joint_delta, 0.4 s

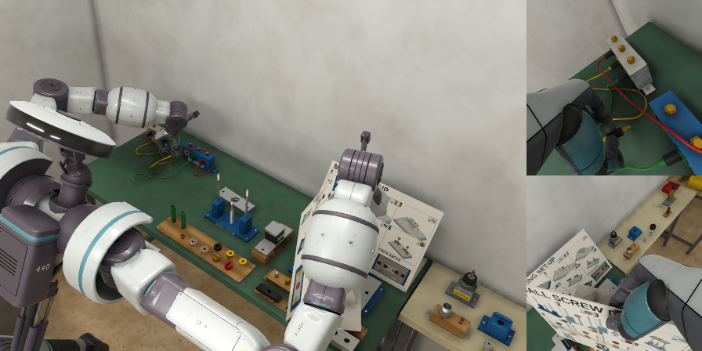R joints 126 97 -59 109 -83 100 -86, 517 -585 1285, 27 61 -75, 38 -78 -50, 0, tips 20 49 153, 29 65 153, 5 66 154. L joints 118 45 -103 92 73 -94 136, 777 293 861, -3 -23 -97, -3 -97 23, 0, tips 25 -46 131, 27 -72 134, 9 -55 79. Torso joints 420. Base. Camera -431 -896 2150, 66 40 -63, 56 -83 6

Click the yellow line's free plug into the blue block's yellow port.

R499501499499502499500500t507544476i500474486m502484491 L477456505424517500539500t504482490i504520487m500500500 T501 B500500500
